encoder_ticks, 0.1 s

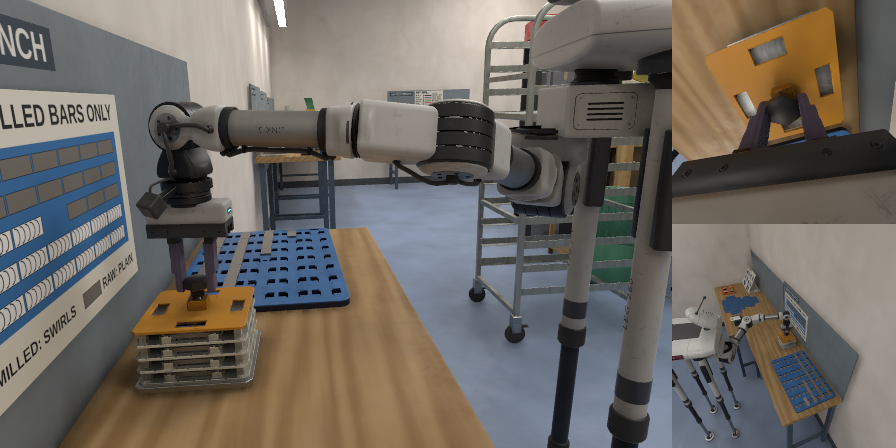R joints -64 108 95 68 71 92 -102, 782 305 129, 0 0 -100, 99 15 0, 33. Torso joints 577. Base. Camera 462 926 377, 17 -95 -24, -99 -17 -3
1317,3279,3130,2824,2859,3094,890,33,577,0,0,2048

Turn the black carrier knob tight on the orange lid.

1316,3263,3106,2822,2881,3109,1205,24,578,0,0,2048
